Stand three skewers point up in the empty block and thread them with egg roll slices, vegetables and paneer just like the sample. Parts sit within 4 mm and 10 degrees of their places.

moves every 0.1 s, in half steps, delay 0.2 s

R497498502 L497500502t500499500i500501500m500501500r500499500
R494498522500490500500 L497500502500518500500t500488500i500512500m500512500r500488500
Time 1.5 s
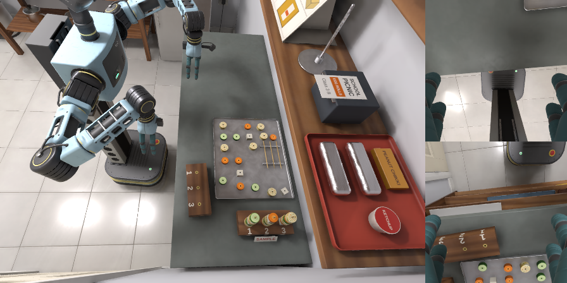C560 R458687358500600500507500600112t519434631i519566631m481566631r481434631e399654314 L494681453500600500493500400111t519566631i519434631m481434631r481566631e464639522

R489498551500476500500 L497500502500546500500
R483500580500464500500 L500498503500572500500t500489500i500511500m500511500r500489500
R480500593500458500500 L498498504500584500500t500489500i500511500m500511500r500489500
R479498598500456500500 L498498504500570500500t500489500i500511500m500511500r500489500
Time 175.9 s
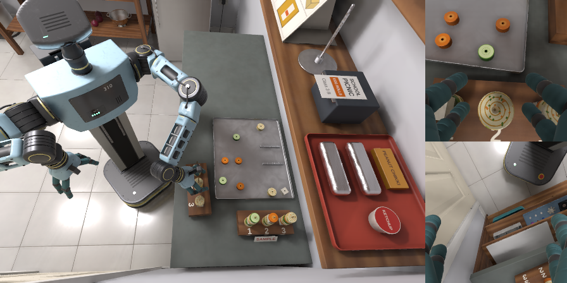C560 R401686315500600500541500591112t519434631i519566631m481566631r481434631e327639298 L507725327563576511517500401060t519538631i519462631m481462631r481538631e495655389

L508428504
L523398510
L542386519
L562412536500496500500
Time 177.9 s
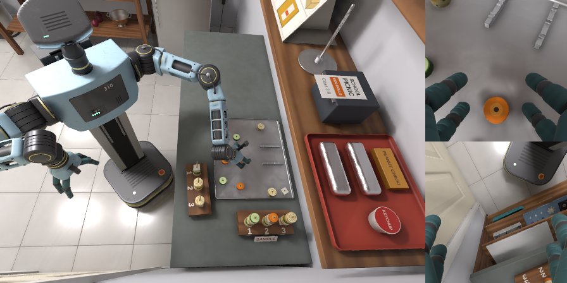C560 R401686316500600500541500591112t519434631i519566631m481566631r481434631e327639298 L558740367556577531548500412060t519538631i519462631m481462631r481538631e511661415

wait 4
L497498500
hold
hold
hold
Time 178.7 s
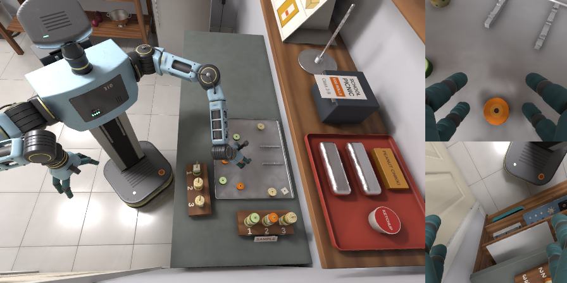C560 R401686316500600500541500591112t519434631i519566631m481566631r481434631e327639298 L558740367557577531548500412060t519538631i519462631m481462631r481538631e511661415

L498526501t500494500i500506500m500506500r500494500
L498550501t500488500i500512500m500512500r500488500
L498550501t500488500m500512500r500488500
Lt500488500i500512500m500512500r500488500
L498508501t500499499i500503499m500503499r500498499
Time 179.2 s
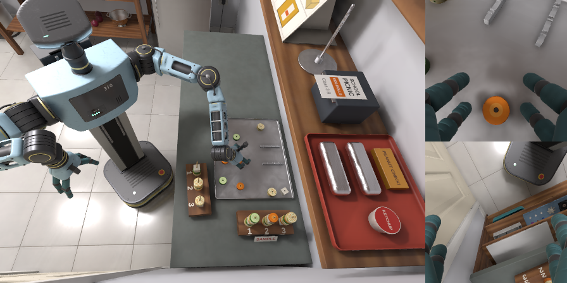C560 R401686316500600500541500591112t519434631i519566631m481566631r481434631e327639298 L558743366556577531548500412051t519533631i519466631m481466631r481534631e510663414

Lt500496499i500507498m500506498r500494498
Lt500499500i500502499m500502499r500498499
Lt500496500i500506499m500506499r500494499
hold
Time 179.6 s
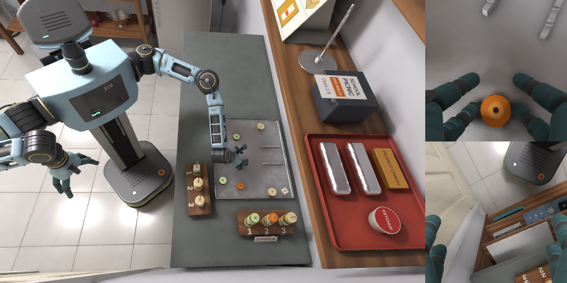C560 R401686316500600500541500591112t519434631i519566631m481566631r481434631e327639298 L558747366557576531548500412033t519525630i519476631m481475631r481525631e510665413

hold
hold
hold
hold
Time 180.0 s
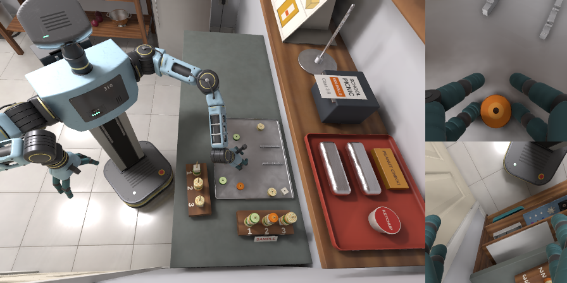C560 R401686316500600500541500591112t519434631i519566631m481566631r481434631e327639298 L557747366557577531548500412024t519521630i519481630m481476631r481524631e510665413

hold
L498468501500502500500
L498434501500504500500
L498396501500512500500
L500374503500522500500
L497360502500530500500
L490358500500536500500
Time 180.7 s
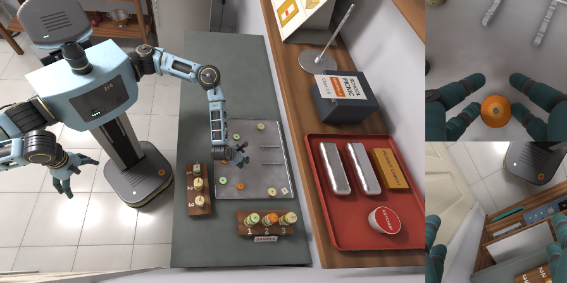C560 R401686315500600500541500591112t519434631i519566631m481566631r481434631e327639298 L557739366557577529546500411023t519521630i519481630m481476631r481524631e511661416

L470368493500540500500e499434561
L445382487503542500500
L410412478503542500500
L385442471503544500500
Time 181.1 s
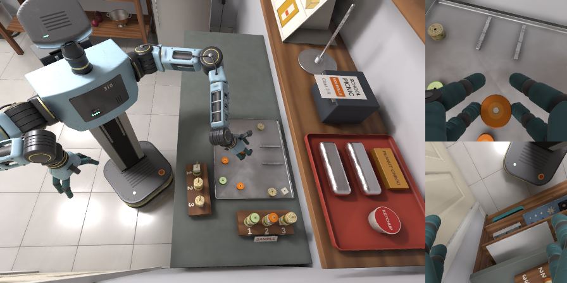C560 R401686316500600500541500591112t519434631i519566631m481566631r481434631e327639298 L556715365562577517527499404023t519521630i519481630m481476631r481524631e512649428

L369468466500544500500
L363484465500544500500
L360494468501542502500
L359498466501542502500e493480470
